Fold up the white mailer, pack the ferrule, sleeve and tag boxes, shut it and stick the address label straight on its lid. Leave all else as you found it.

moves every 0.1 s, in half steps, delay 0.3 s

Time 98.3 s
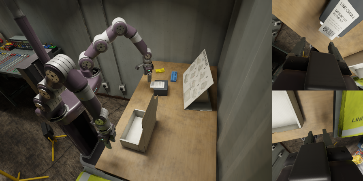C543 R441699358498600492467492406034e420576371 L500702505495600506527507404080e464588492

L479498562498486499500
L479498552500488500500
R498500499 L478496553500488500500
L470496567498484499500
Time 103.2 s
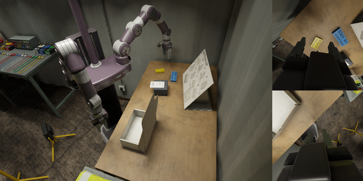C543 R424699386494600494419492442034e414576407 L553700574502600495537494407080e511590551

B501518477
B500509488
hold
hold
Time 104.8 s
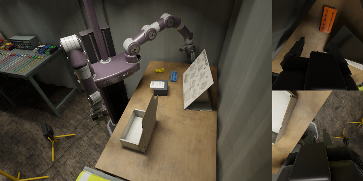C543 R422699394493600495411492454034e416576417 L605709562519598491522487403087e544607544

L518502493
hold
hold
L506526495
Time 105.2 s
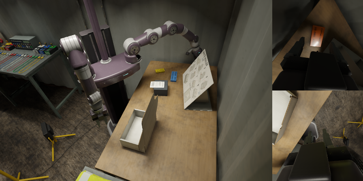C543 R423699393493600496412492454034e416576417 L620713558529595489521483404087e549620542

L514556491
L516568492501498498500
L512564494501498498497
L505544496
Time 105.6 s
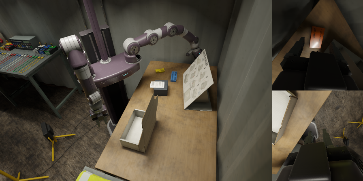C543 R422699393493600496411492454034e416576417 L621718557530595489521482404087e549623542

L501522498501500498497
L500506500
L497500500498500499497
L497500500
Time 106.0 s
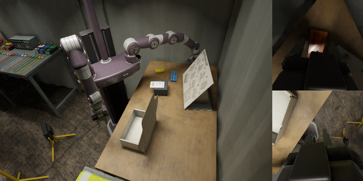C543 R422699393493600496411492454034e416576417 L623730556530595490522483404081e550638540

L497500500500500500497
hold
L498500499500500500497
hold
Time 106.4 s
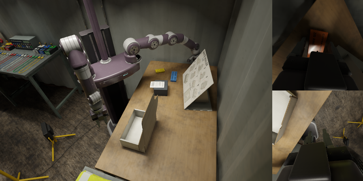C543 R422699393493600496412492454034e416576417 L624730556531595490522483404075e550640540

L499498502498500499497
hold
L499498502500500500497
hold
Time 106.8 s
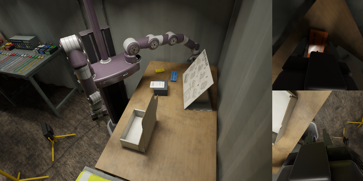C543 R422699393493600496412492454034e416576417 L624730556530595490522483404069e550640540

L498498499501500498497
hold
L498496499498500499497
L497498500
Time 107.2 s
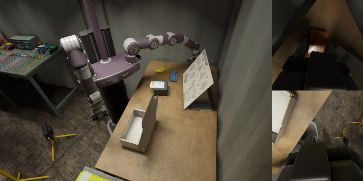C543 R422699393493600496412492454034e416576417 L624730556530595490522483404063e550641540

L497498500500500500497
hold
L497496500500500500497
hold
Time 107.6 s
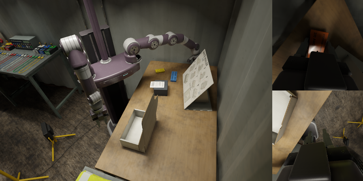C543 R422699393493600496411492454034e416576417 L624730556531595490522483404058e550640540

L497496500500500500497
hold
L497496500500500500497
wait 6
L497468500
L494440501
L481420499500504500500
L465408497502506501500
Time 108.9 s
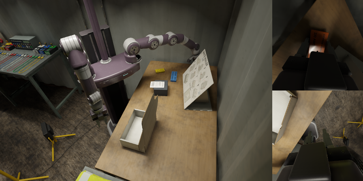C543 R422699393493600496412492454034e416576417 L624730556530595490522483404057e550640540

L457402498503506502500
L450404498504508505500
L447408498504508505500
L447408498502506504500
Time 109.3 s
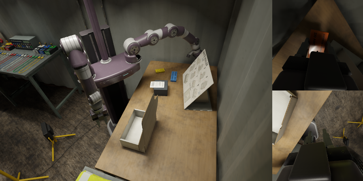C543 R422699393493600496412492454034e416576417 L621715556530595490520484403057e550621540

L450406498502506504500
L448406496502508504500
L446412495502508504500
L444420491504508505500
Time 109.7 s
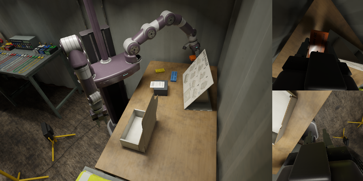C543 R422699393493600496412492454034e416576417 L610695555527596491515487402057e542598539

L439442475504508505500
L432468457502508504500
L427490444502508504500
L423502436502506504500
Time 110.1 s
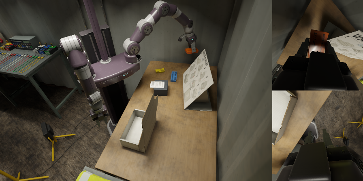C543 R422699393493600496412492454034e416576417 L599677553525597492510490401057e532581535

L420508433502506504500
L421510435502508504500
L421510435501508506500
L421508435501508506500
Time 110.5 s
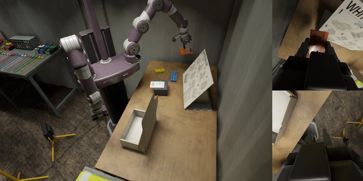C543 R422699393493600496412492454034e416576417 L584674542522597493505492400057e523571528

L421508432502508504500
L421510432502508504500
L420510433502508504500
L421508435501508506500
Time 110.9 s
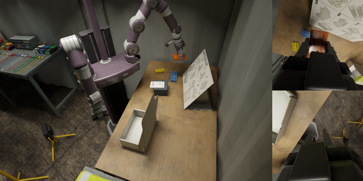C543 R422699393493600496412492454034e417576417 L568676527519598494500494400057e515565521

L421508435501508506500
L423508433502506504500e469496465
Re499502502 L423510433502506504500e461502466
Re501500498 L420510433501508506500e454506468
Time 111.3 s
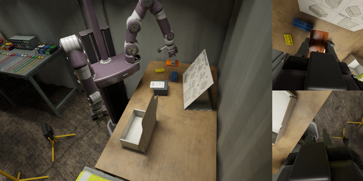C543 R422699393493600496412492454034e417576417 L551679512516599495494496400057e508562513

L421508435501508506500e455504470
Re500502500 L424508434502508504500e460506470
L424510434502508504500
L423510433499508504500
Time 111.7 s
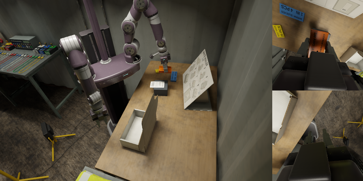C543 R422699393493600496412492454034e417576417 L535682496513599496489498401057e500561505

L423512433499508504500
L425514430501508506500
L436516425501508506500e494512441
L448518419499508504500
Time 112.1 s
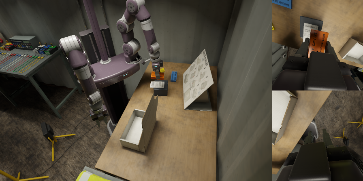C543 R422699393493600496411492454034e416576417 L519684481511599497484499401057e491563499

L455522412499508504500
L459524410501506506500
L460522409501506506500
L460522409498508506500
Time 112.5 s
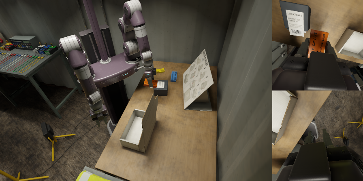C543 R422699393493600495412492454034e417576417 L506688464509600498478500402057e488566489

L459522410498508506500
L460520409499508504500
L462520410499508504500
L462522410499508504500
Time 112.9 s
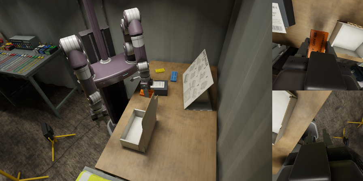C543 R422699393493600496411492454034e417576417 L497693444505600499473501404057e486573473

L462522407499508504500
L464520414499506504500
L478510449
L492502484499502502500
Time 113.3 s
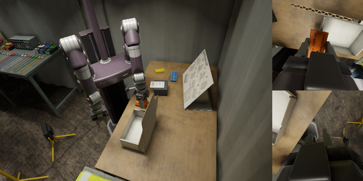C543 R422699393493600496411492454034e417576417 L489699424502600500468501405057e483581460

hold
hold
hold
hold
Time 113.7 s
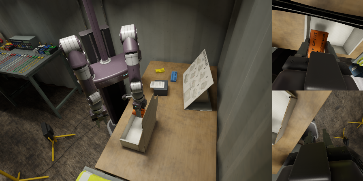C543 R422699393493600496412492454034e417576417 L484702412500600501465501406057e480588453

L502498501
hold
L502498501
hold
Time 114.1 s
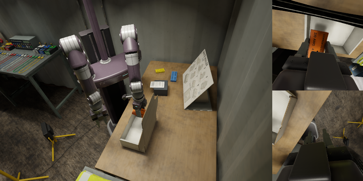C543 R422699393493600496411492454034e417576417 L484702412500600500464500407057e480588453

hold
hold
L516526499
L528558496
L521576495
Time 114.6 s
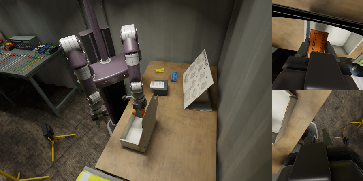C543 R422699393493600496411492454034e417576417 L485702412500600500464500407057e481588452

L507576500
L500568503
L498554503
L499540504
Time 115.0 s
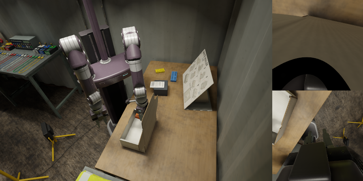C543 R422699393493600496411492454034e417576417 L489713411500600500464500407057e483596447

L500530503
L502522501
L500518503
L500510503500500500497
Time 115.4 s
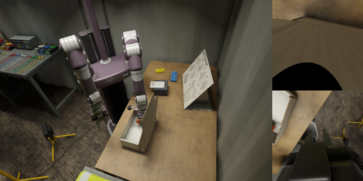C543 R422699393493600496411492454034e416576417 L489726411500600500464501407057e484607443

hold
L499500502500500500497
L499500502500500500497
hold
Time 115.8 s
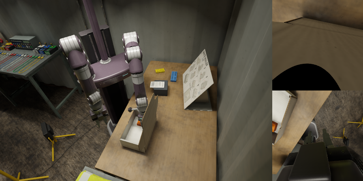C543 R422699393493600496411492454034e417576417 L489730411500600500464500407055e484610442

L500500503500500500497
hold
hold
L500502503500500500507
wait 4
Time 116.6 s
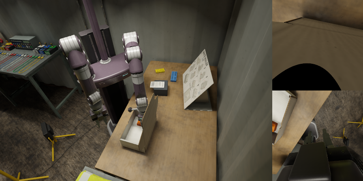C543 R422699393493600496411492454034e417576417 L489730411500600500464500407055e484610442

L498496503
L498474503
L500438503
L499414502
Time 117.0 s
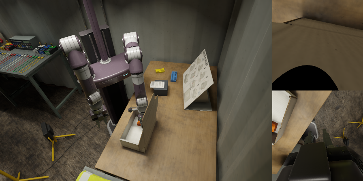C543 R422699393493600496411492454034e417576417 L489731411500600500464500407062e484611442

L496408502
L501422526500506500500
L511450563502518501500
L516468589502526501520
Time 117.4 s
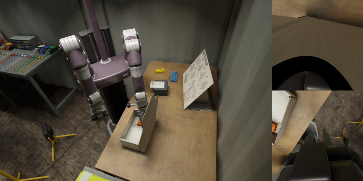C543 R422699393493600496411492454034e417576417 L488717411500600500464500407062e484601445

L519472596500526500500
L523472597500526500500
L531474593502528501500
L542474588503528500500
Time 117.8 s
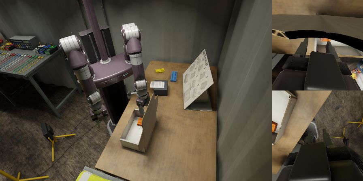C543 R422699393493600496411492454034e417576417 L491706425500600499452499412078e485588455

L553472579503528500500
L559470575503528500500
L563470573503526500500
L564472575501526498500
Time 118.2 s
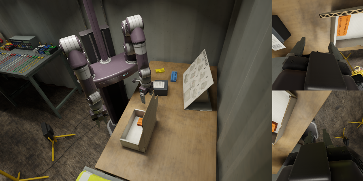C543 R422699393493600496411492454034e417576417 L498700444500600499435499424082e489579467

L564472575500528500500
L563476573501528498500
L560486574501528498500
L556500579503528500500
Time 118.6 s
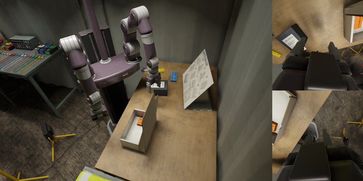C543 R422699393493600496411492454034e417576417 L512694460500600499421499439082e497572479

L552516581503526500500
L551524582501528498500
L550528584501528498500
L547530584501528498500
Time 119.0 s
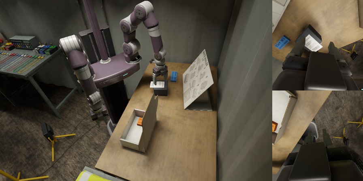C543 R422699393493600496411492454034e417576417 L525693477499600499410499457082e504570490

L548528583501528498500
L547528584501526498500
L547530584501526498500
L548528583502528497500
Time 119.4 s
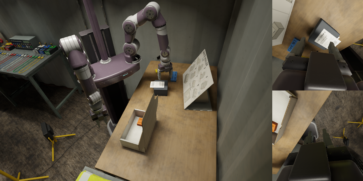C543 R422699393493600496411492454034e417576417 L536699495499600499403499477082e515574499

L548528583502528497500
L547528584501526498500
L549530586501526498500
L549530586501528498500
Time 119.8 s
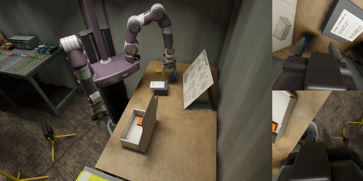C543 R422699393493600496411492454034e417576417 L547706513499600499400499498082e524581511

L549528586501528498500
L537520564501522498500
L516510532
hold
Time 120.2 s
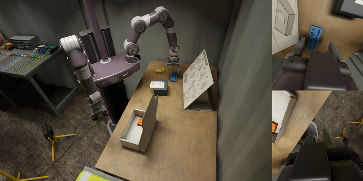C543 R422699393493600496411492454034e417576417 L557712531499600499402499518082e532589524

hold
hold
hold
L497528498
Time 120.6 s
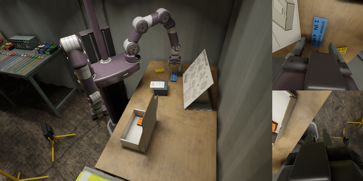C543 R422699393493600496412492454034e417576417 L561715537499600500403500525082e534593529

L496558492
L498570493
L497566498501500498497
L496544499
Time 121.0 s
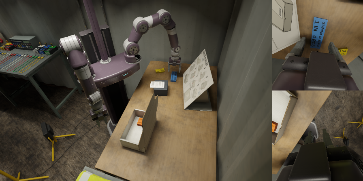C543 R422699393493600496412492454034e417576417 L560719537499600500403500525082e535595529

L496522499500500500497
L497506500
L497500500498500499497
hold
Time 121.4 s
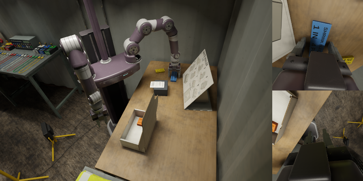C543 R423699393493600496412492454034e417576417 L560731536500600500403500525075e540607530

L497498500501500498497
hold
L497498500500500500497
hold
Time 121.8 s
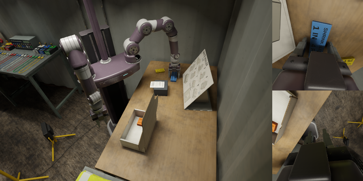C543 R422699393493600496411492454034e417576417 L560732536500600500403500525069e541608530

L499498502500500500497
hold
L497498500500500500497
hold
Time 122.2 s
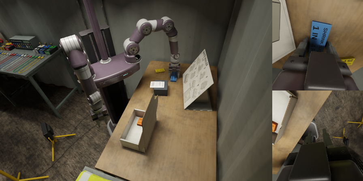C543 R422699393493600496412492454034e417576417 L560732536500600500403500525063e541608530

L497498500500500500497
hold
L497498500500500500497
hold
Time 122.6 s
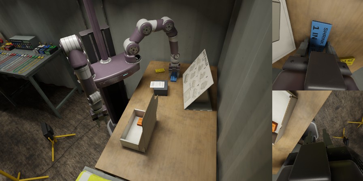C543 R422699393493600496412492454034e417576417 L560732536500600500403500525057e541608530

L498498499500500500497
hold
L499496502498500499497
hold
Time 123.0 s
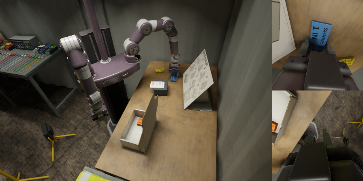C543 R422699393493600496412492454034e417576417 L560732536499600500403499525051e541608530

L497498500500500500497
hold
L497498500501500498497
hold
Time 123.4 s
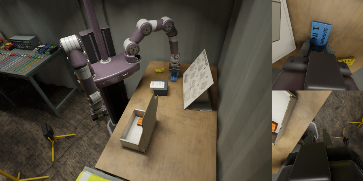C543 R422699393493600496412492454034e417576417 L560732536500600499403500525050e541608530

L497498500500500500497
hold
hold
hold
hold
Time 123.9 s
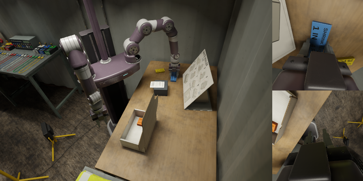C543 R422699393493600496411492454034e417576417 L560732536500600500403500525049e541608530

L497496500
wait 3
L497470500
L495442496
L491424481
L487416463498502499500
L484414448
